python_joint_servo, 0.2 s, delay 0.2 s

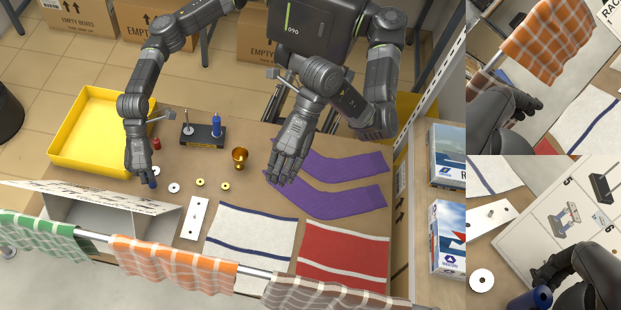R joints 77 30 -69 53 82 -57 -18, 675 -216 88, 0 0 -100, 82 57 0, 19, tips 15 29 124, 24 64 125, 6 62 125, -10 41 57, -22 41 52. L joints 82 18 -34 84 37 -112 32, 584 155 342, 0 0 -100, -100 0 0, 96, tips 15 12 123, 21 -106 124, 4 -106 125, -13 -107 122, -28 -104 102. Torso joints 292. Base. Camera 1099 304 1173, -47 -26 -84, -50 87 1
right.servo_j([1.337, 0.532, -1.200, 0.931, 1.433, -0.986, -0.314])
right.gripper.move(0.019)
right.move_thumb(0.015, 0.029, 0.124)
right.move_index(0.024, 0.064, 0.125)
right.move_middle(0.006, 0.062, 0.125)
right.move_ring(-0.010, 0.041, 0.057)
right.move_little(-0.022, 0.041, 0.052)
left.servo_j([1.429, 0.311, -0.585, 1.472, 0.645, -1.947, 0.556])
left.gripper.move(0.096)
left.move_thumb(0.015, 0.012, 0.123)
left.move_index(0.021, -0.106, 0.124)
left.move_middle(0.004, -0.106, 0.125)
left.move_ring(-0.013, -0.107, 0.122)
left.move_little(-0.028, -0.104, 0.102)
torso.move(0.292)
base.move(0.000, 0.000, 0.000)

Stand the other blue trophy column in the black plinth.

right.servo_j([1.405, 0.627, -1.216, 1.105, 1.464, -1.068, -0.247])
right.gripper.move(0.004)
right.move_thumb(0.016, 0.043, 0.120)
right.move_index(0.023, 0.057, 0.123)
right.move_middle(0.006, 0.056, 0.123)
right.move_ring(-0.011, 0.042, 0.056)
right.move_little(-0.022, 0.042, 0.051)
left.servo_j([1.430, 0.310, -0.585, 1.473, 0.645, -1.949, 0.557])
